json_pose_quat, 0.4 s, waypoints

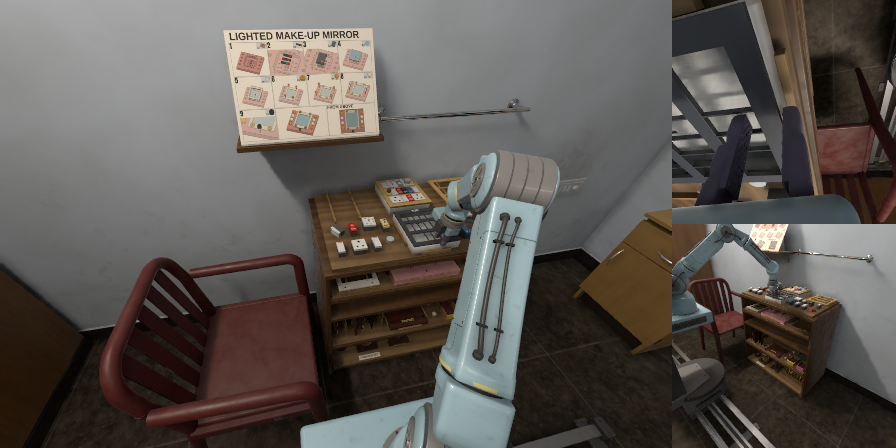R 573 -292 841, 9 0 -100, -100 -1 -9, 27. Base. Head -11 40. Camera 24 169 1437, 76 -14 -64, -19 -98 0
{"arm": {"position": [0.573, -0.292, 0.841], "rotation": [0.030, -0.711, 0.701, -0.032], "gripper": 0.027}, "base": [0.000, 0.000, 0.000], "head": [-0.186, 0.694]}

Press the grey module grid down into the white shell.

{"arm": {"position": [0.580, -0.290, 0.860], "rotation": [0.026, -0.712, 0.701, -0.030]}, "head": [-0.189, 0.694]}
